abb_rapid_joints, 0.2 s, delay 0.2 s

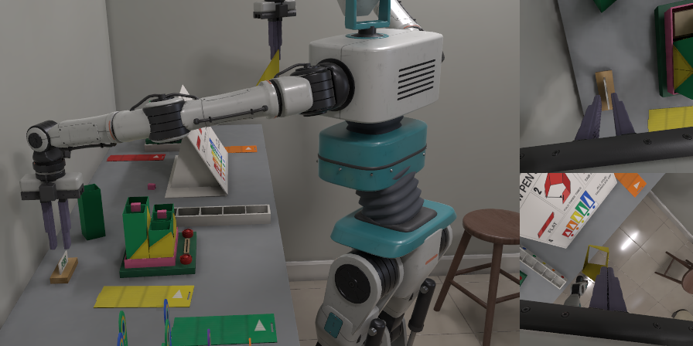R joints 126 27 -109 68 -60 101 51, 525 -199 400, 0 0 -100, -23 -97 0, 0. L joints 78 59 -89 39 -87 79 -67, 490 620 79, 0 0 -100, -72 -69 0, 20. Torso joints 386. Base. Camera -750 1294 719, 63 -70 -34, -75 -67 -2
T_ROB_R: MoveAbsJ [125.9,27.2,-109.0,67.6,-60.1,101.0,51.1], vmax, fine, tool0;
T_ROB_R: g_MoveTo 0.2;
T_ROB_L: MoveAbsJ [77.6,59.2,-88.8,38.9,-86.6,79.3,-66.8], vmax, fine, tool0;
T_ROB_L: g_MoveTo 20.2;
Set_torso [386.2];
Set_base [0.0,0.0,0.0];

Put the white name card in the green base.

T_ROB_R: MoveAbsJ [125.9,27.1,-109.0,67.6,-60.0,101.0,51.0], vmax, fine, tool0;
T_ROB_R: g_MoveTo 0.0;
T_ROB_L: MoveAbsJ [76.8,59.0,-88.8,38.4,-86.4,78.5,-67.2], vmax, fine, tool0;
Set_base [-0.1,0.0,0.0];
